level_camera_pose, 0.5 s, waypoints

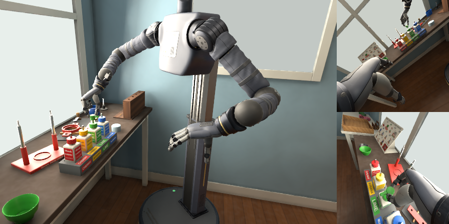R -369 382 1010, 19 94 -29, -84 0 -55, 11, tips 16 28 124, 15 64 125, 6 45 62, -10 43 56, -22 42 51. L 82 347 603, -25 96 8, 92 26 -29, 96, tips 15 12 123, 21 -106 124, 4 -106 125, -13 -107 122, -28 -104 102. Base. Camera 1362, 1 33 94, 100 -4 0
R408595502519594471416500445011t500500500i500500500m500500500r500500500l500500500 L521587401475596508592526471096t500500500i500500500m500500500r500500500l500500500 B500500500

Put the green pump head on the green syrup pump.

R408599503519594471416500445000t500518495i503483494 L520587401475596508592526471096
